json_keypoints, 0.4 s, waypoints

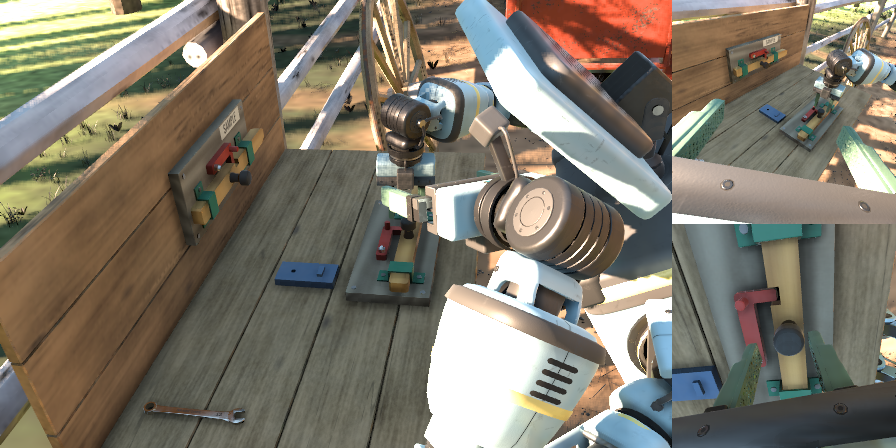R 461 -328 103, 3 -1 -100, -99 -12 -3, 46. L 346 144 438, 57 -77 -29, -82 -56 -12, 110. Base. Camera 281 779 812, 24 -80 -54, -97 -23 -9
{"right": {"points": [457.5, -327.5, 223.3, 493.8, -324.3, 104.2, 427.9, -332.4, 102.4]}, "left": {"points": [278.3, 236.1, 472.8, 293.1, 107.3, 430.2, 399.7, 180.1, 445.4]}, "base": [0.0, 0.0, 0.000]}

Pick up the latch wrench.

{"right": {"points": [477.7, -353.8, 234.7, 540.6, -337.0, 128.5, 490.8, -378.3, 113.3]}, "left": {"points": [278.3, 236.0, 472.8, 293.0, 107.2, 430.1, 399.6, 179.9, 445.3]}, "base": [0.1, 0.5, 0.000]}
